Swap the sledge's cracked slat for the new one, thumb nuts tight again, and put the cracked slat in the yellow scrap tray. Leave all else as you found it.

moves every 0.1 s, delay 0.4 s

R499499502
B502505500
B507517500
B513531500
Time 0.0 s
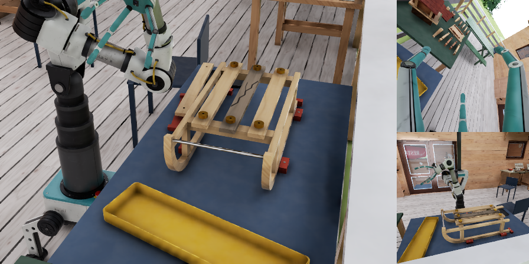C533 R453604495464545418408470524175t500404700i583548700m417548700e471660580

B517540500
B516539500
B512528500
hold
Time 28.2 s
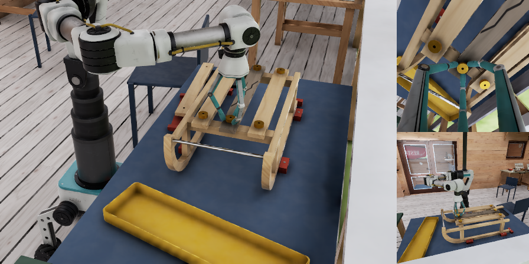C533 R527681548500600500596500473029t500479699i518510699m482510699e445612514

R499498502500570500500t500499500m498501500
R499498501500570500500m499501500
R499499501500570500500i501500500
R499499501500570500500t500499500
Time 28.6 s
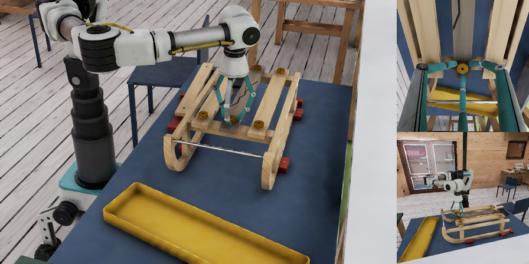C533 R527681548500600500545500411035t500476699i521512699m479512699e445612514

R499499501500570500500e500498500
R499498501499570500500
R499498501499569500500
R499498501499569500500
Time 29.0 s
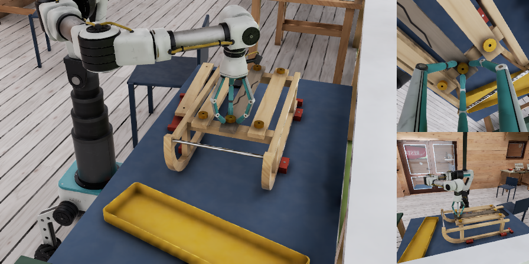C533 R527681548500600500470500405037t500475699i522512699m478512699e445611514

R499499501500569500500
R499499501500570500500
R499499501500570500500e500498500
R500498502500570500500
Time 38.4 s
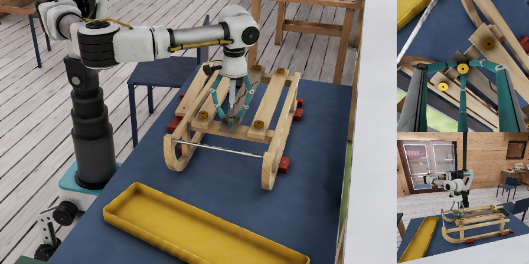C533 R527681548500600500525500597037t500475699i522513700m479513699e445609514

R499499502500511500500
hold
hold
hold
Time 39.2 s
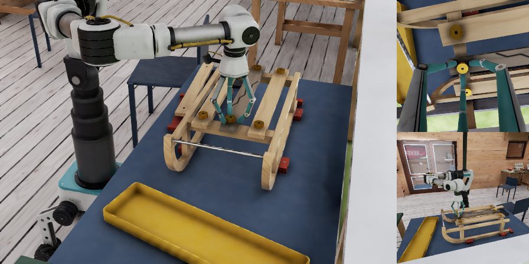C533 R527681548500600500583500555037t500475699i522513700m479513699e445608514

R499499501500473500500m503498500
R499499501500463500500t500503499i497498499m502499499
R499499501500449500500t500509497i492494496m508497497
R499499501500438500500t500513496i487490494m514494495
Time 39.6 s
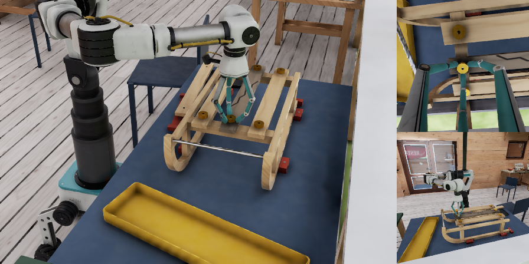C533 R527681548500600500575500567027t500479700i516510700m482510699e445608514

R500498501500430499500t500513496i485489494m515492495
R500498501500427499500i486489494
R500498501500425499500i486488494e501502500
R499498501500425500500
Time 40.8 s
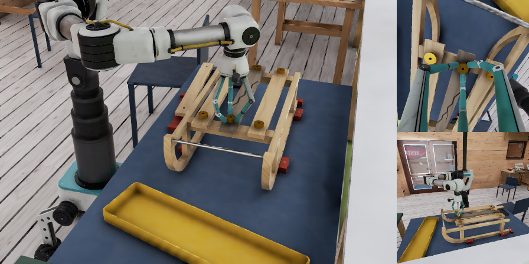C533 R527681548500600500402499520024t500482699i516510699m484509699e445610514

R500498501500425500500t500508498i491491497m510496497e500500500
R499498501500425500500
R499497501500425499500i490490496m512495496
R499498501500425499500i491491496m511496497
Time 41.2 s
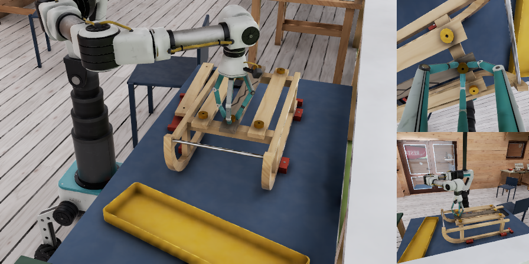C533 R527681548500600500414500450024t500481699i515510699m484509699e445611514

R500498501500424500500i490491496
R499498502500424500500t500510497i488492495m511494496
R500498502500425500500t500511497i485492495m511492496e500501500
R500498502500425500500t500512496i484491494m513491495
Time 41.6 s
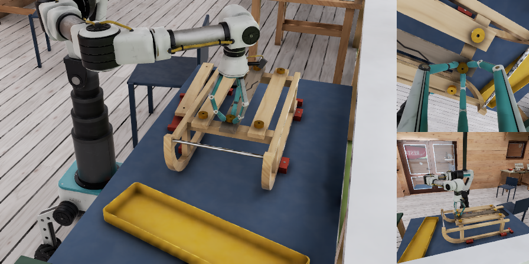C533 R527680548500600500479500402025t500481699i516509699m484510699e445611513

R499498501500425500500
R499498502500425500500
R499499501500428500500t500512497
R499499501500435500500
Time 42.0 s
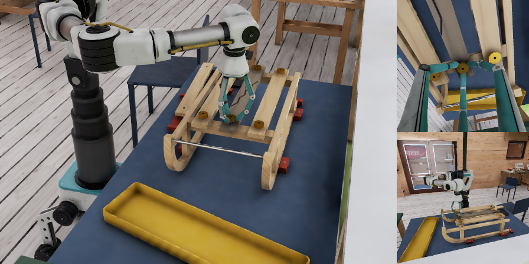C533 R527680548500600500558500419024t500481699i516509699m485510699e445611513

R499499501500454500500
hold
hold
hold
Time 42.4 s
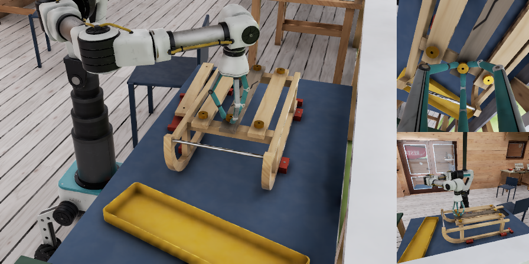C533 R527680548500600500599500485024t500481699i516509699m485510699e445612513

hold
hold
R498488505e501493501
R494479510
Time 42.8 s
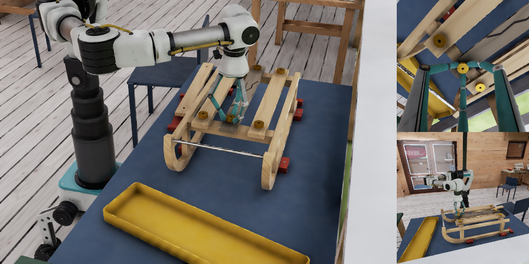C533 R527680548500600500600500507024t500481699i516509699m485510699e445613513

R485476528
R474483546
R466491560t500511497i484491494m513491495
R464498563t500509497i486492495m510492496
R470508551t500507498i489494496m508493497
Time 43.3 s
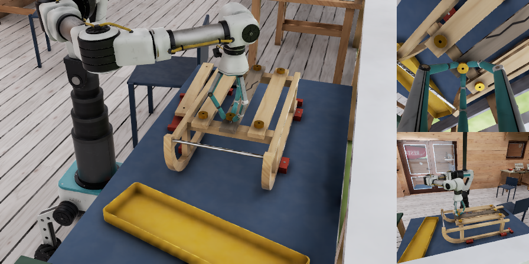C533 R526677549500600500600500507024t500482699i516509699m485510699e445610513

R479517536t500508498i488493496m509493497
R489521519
R495519509i490493496m509495497
R498512503
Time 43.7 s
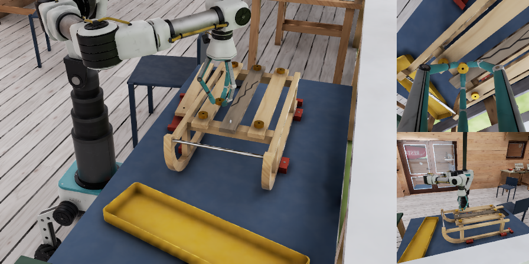C533 R516675569501600500600499507024t500481699i516509699m484509699e446609514

R498506502
hold
hold
Rt500506498i493495497m508496497
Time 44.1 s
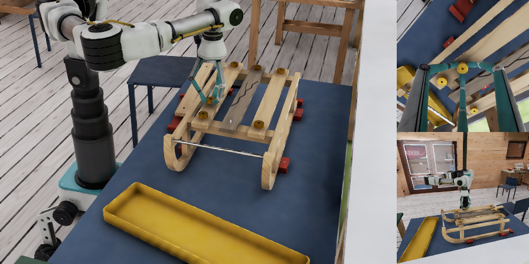C533 R513681573500600500600500507025t500481699i516509699m483509699e446612514

R500497501500501500500t500502499i497498499m503498499
R500488501500507500500t500499500i501500500m499500500
R500476502500515500500t500499500i501500500m499500500e501488502
R503465507499531500500t500498500i501501500m498501500e505482505
R506461513499546500500t500498500i502501500m498501500e510479509
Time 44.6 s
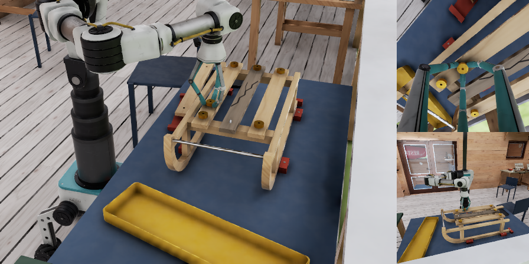C533 R513681573500600500600500506026t500480699i516509699m483510699e446612514

R512470522500558500500t500495500i505503500m495503500e517482514
R517483528500566500500t500493500i507504500m494504500
R520493533500569500500
R522497535500571500500i503502500
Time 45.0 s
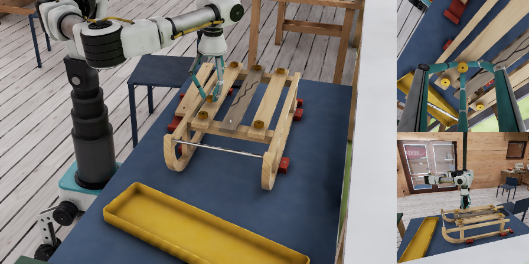C533 R514672575500600500596500472031t500478699i518511699m481511699e448608516

R522498536500571500500
R521499535500572500500
R521499535500572499500t500499500e525492526
R521499535499572499500
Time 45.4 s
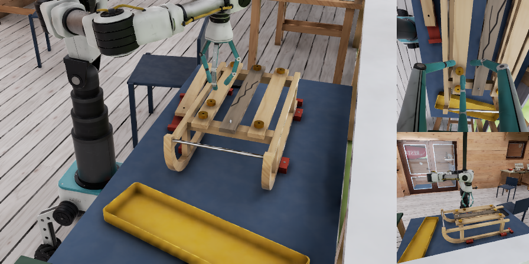C533 R520669584500600500558500419045t500471699i525514699m475514699e456604523

R521499536499571499500
R521499535500571500500
R522499535500571499500
R522499535500572499500
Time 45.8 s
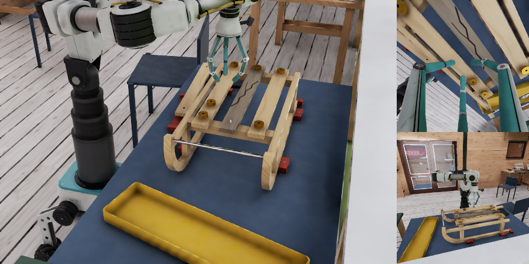C533 R527669595500600500483500401045t500470699i525515699m475514699e465601531

R521499536500572499500e520492532
R521499536500572499500
R521498535500572499500
R521499535500572500500
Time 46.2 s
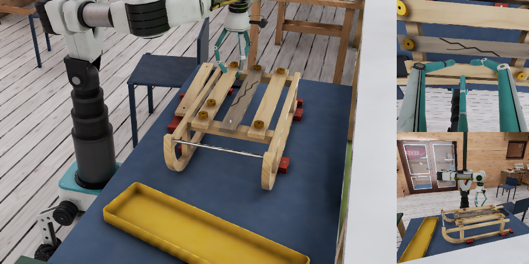C533 R535669607500600500413500451046t500470699i525515699m475514699e473600542

R522499535500571500500
R522499535500571500500
R521499535500571499500
R521499535499572499500
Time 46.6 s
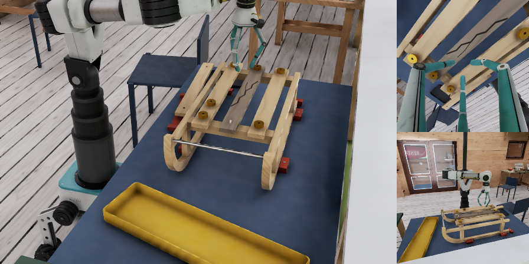C533 R541669617500600500402500519046t500470699i525515699m475514699e479597553

R520500535499572499500
R520503533500571500500
R517511528500568499500
R513519522500564499500
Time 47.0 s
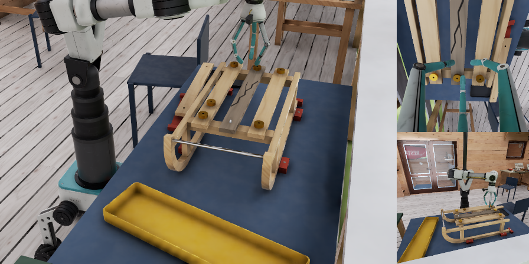C533 R548669627500600500444500583046t500470699i525515699m475514699e484596565

R507525514500554499500
R503526508500542499500
R501523504500530500500
R500518502500522500500
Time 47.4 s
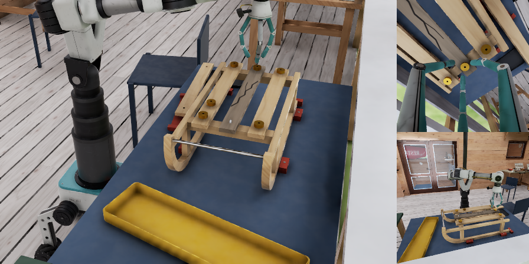C533 R554672637500600500517500599046t500470699i525515699m475514699e488597577

R499511501
R499505501
hold
R499500501500501500500
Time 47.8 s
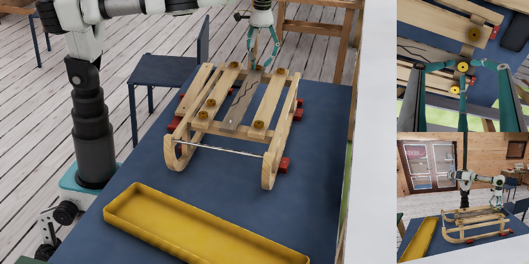C533 R556680639500600500555500584046t500470699i525515699m475514699e489601579

hold
R499499501
hold
R499499501500498500500t500505500i496497500m504498500
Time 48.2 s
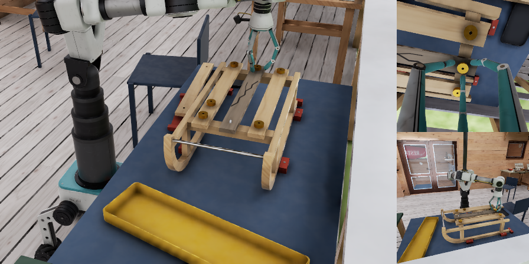C533 R556681639500600500559500581046t500470699i525515699m475514699e489602579

R499499501500495500500t500510500i491494500m509495500
R499499501500490500500t500511500i490494500m510494500
R499499501500485499500t500503499i496498499m504498499
R499499501500478499500t500511497i486492495m514492495
R499499501500469500500t500520493i474484489m526485489
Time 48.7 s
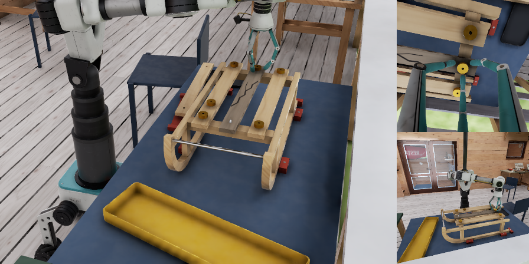C533 R556681638500600500557500582031t500478699i519510699m481511699e489602579

R499498501500456500500t500526490i467480484m533482485
R499498501500443500500e502502503
R499498501500433500500t500524491i470479485m533484485
R499498502500428500500
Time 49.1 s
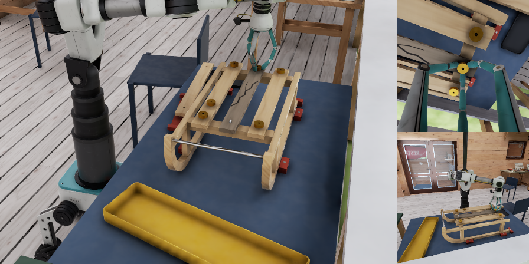C533 R556682638500600500539500592024t500482698i515510699m484508698e489602578

R499498502500426500500
R499498502500426499500
R499498502500425499500
R499498501500425499500
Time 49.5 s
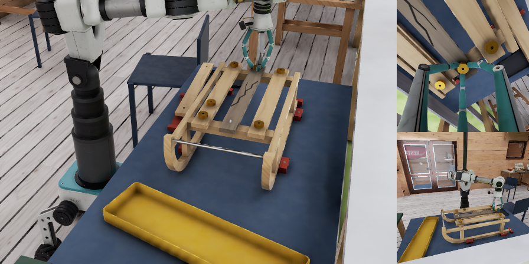C533 R556682638499600500464499593023t500483698i515509699m484509698e489603579

R499498501500425500500
R499498501500425500500
R499498501500425500500
R499498501500425499500
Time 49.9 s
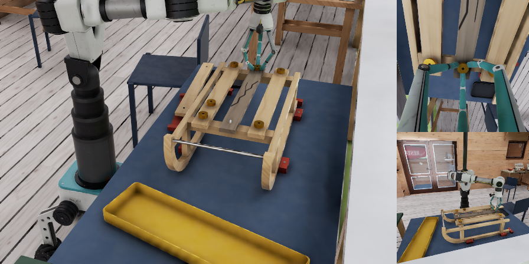C533 R556682638500600500407500536023t500483698i516509699m485509698e489604578

R499498501500425499500
R499498501500425499500
R499498501500425500500
R499498501500425500500
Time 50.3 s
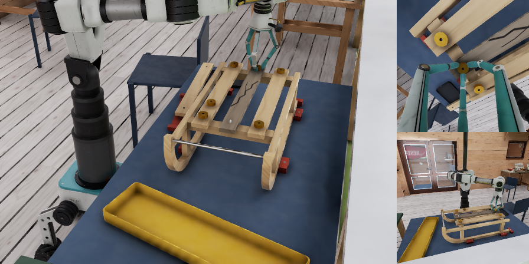C533 R556681639500600500410500456023t500483698i516509699m485509698e490606578

R499498501500425500500
R499498501500425500500
R499498501500425500500
R499498501500426500500
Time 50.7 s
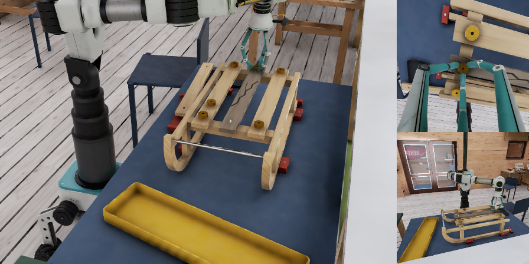C533 R556681639500600500472500404023t500483698i515509699m485509698e490607578

R499498501500426500500
R499498501500425500500
R500498501500425500500
R500498501500425500500
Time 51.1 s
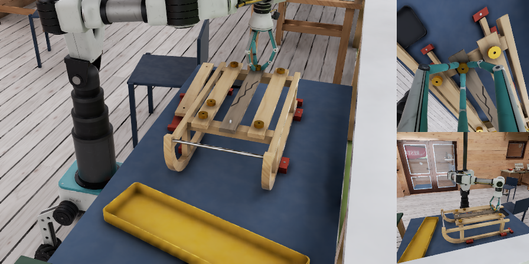C533 R556681638500600500542500409023t500483698i515509699m485509698e490608578

R499498501500427500500
R499498501500430500500t500523492i469479484m533484485e500500501
R499498501500444500500
R499498501500465500500
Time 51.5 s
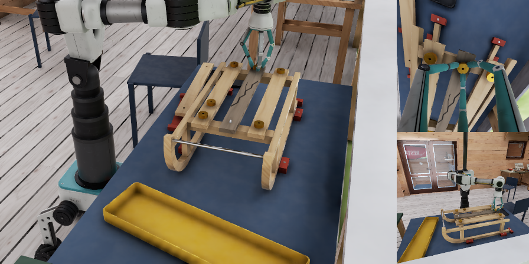C533 R556681638500600500598500480023t500482698i515509699m485509698e490609578

R499498502
hold
R499498502500498500500
hold
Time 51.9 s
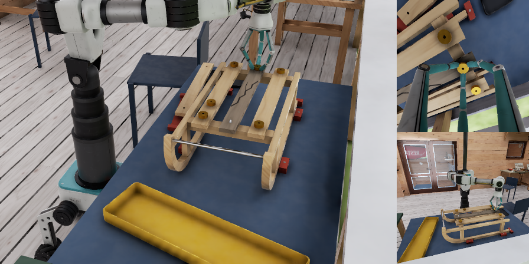C533 R556681638500600500594500534023t500482698i516508699m485509698e490609578

hold
R499498502500506500500t500518494i475485489m524487490
R499498502500513500500t500506498i491495497m508496497
R499498502500524500500t500499500i501500500m499500500
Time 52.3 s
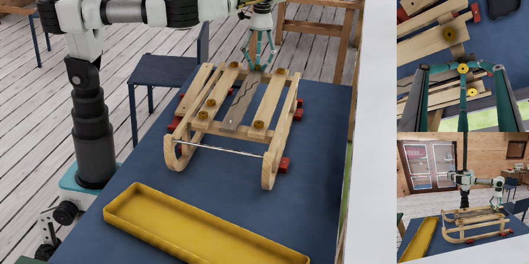C533 R556681638500600500592500539023t500482698i516508699m485509698e490609578

R499498502500535500500t500499500i501501500m499500500
R499498501500550500500t500499500i501501500m499501500
R499499501500562500500t500499500i501502500m499500500
R499499501500570500500t500498500i502502500m498500500
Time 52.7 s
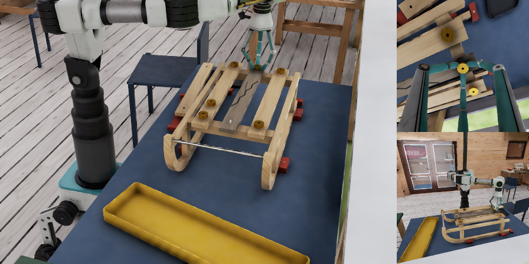C533 R556681638500600500597500524027t500480698i518508699m484510699e490609578

R499499501500574500500
R499499501500575500500t500500499i501500500
R499499501500575500500t500501500
R499499501500575500500t500499501i501501500m498501500
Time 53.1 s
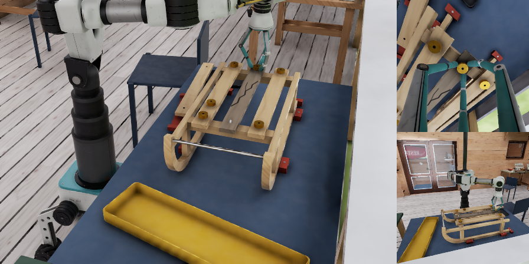C533 R556681639500600500595500468030t500478698i519510699m482511699e490609578

R499499501500575500500t500498501i502502500
R499499501500575500500m498501500
R499499501500575500500t500498500e501495503
R499499501500576500500
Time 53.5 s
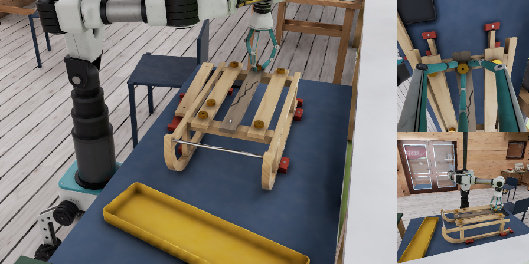C533 R556681639500600500531500405033t500477699i520511699m480512699e490608578

R499499501500576500500t500499501m499500501
R499499501500576500500
R499499501500575500500
R499499501499575500500
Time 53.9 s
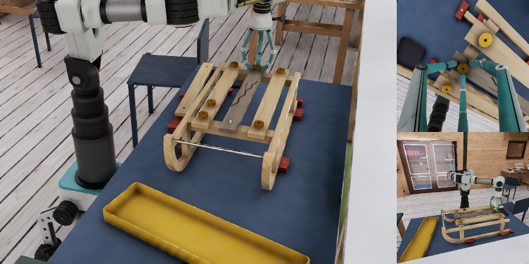C533 R556681639500600500450500413037t500475699i522512699m479513699e490607578

R499499501500575500500
R499499501500575500500
R499499501500575500500
R499499501500576500500
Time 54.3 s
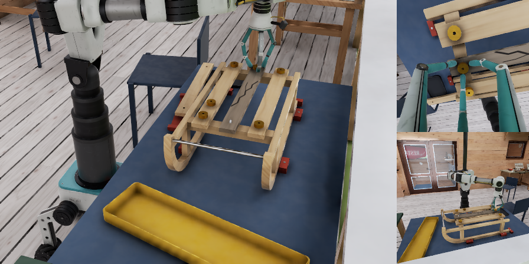C533 R556681638500600500402500479038t500475700i522512699m478513700e489605578

R499499501500576500500
R499499501500576500500
R499499501500575500500
R499499501500575500500
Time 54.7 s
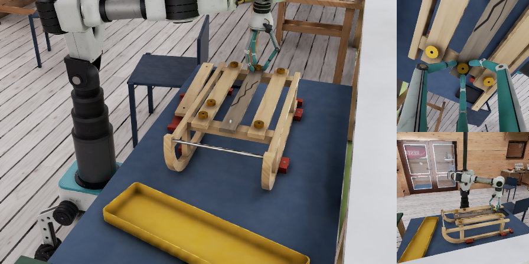C533 R556681638500600500413500549038t500475700i522512699m478513700e489604578

R499499501500575500500e501494505
R499499501500574500500
R499498502500570500500
R499499501500551500500
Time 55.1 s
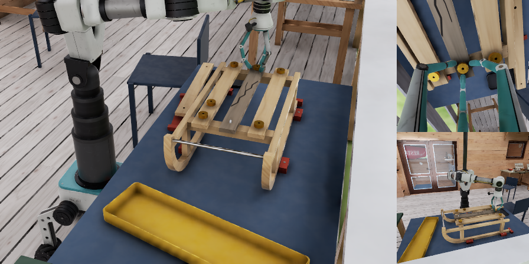C533 R556681638500600500478500598038t500475700i522512699m478513700e489603578

hold
hold
hold
R499498501500501500500
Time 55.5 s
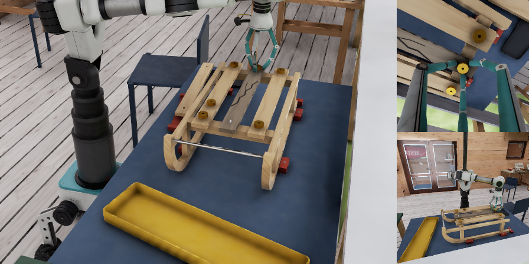C533 R556681639500600500552500586038t500475700i522512699m478513700e489601579

hold
hold
R499499502500497500500t500506500i496498501m505497500
R499499502500493500500
